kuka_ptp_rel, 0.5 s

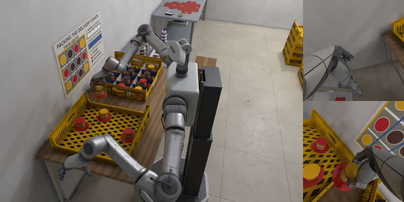R joints 83 75 -101 124 42 -47 80, 625 -250 944, -1 0 -100, 98 19 -1, 50, tips 13 15 134, 25 82 135, 7 81 135, -11 47 60. L joints -6 80 15 128 62 -77 43, 506 522 1030, 0 0 -100, -99 -17 0, 104, tips 9 10 133, 25 -112 135, 6 -113 135, -11 -113 131. Torso joints 705. Base. Camera 106 1168 2032, 7 -77 -63, -99 -11 2

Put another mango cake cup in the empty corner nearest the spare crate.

R: PTP_REL {A1 -0.07, A2 8.76, A3 -1.33, A4 -5.51, A5 5.38, A6 3.23, A7 -2.96}
R: GRIP(35.7)
L: PTP_REL {A1 0.04, A2 -0.03, A3 -0.14, A4 -0.04, A5 -0.08, A6 0.06, A7 0.00}
